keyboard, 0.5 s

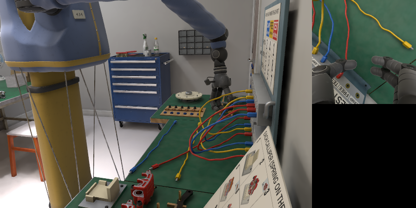R 295 390 1131, 3 96 -27, -30 27 92, 35, tips 0 -30 159, 15 28 160, -15 28 160. Base. Camera 499, -1 29 96, 100 5 0

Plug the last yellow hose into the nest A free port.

> a72 f32 w44 i9 q35 j6 x1
